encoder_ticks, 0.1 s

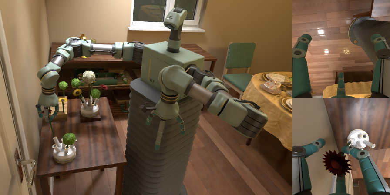R joints 93 41 -103 85 -119 91 84, 580 -274 208, 9 -2 -100, -39 92 -5, 30, tips 0 -50 146, 9 4 146, -9 4 146. L joints 102 62 -77 129 -118 131 -67, 354 282 378, 0 0 -100, 0 -100 0, 142, tips 0 82 147, 71 -41 147, -71 -41 147. Torso joints 442. Base. Camera 930 727 940, -62 -60 -50, -73 67 10
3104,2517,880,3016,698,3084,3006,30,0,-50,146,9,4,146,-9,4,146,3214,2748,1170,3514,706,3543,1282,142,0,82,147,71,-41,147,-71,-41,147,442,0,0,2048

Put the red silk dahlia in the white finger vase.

3076,2494,884,2956,732,3079,2958,16,0,-51,146,0,2,143,0,2,143,3214,2748,1170,3514,706,3543,1282,142,0,82,147,71,-41,147,-71,-41,147,442,0,0,2048
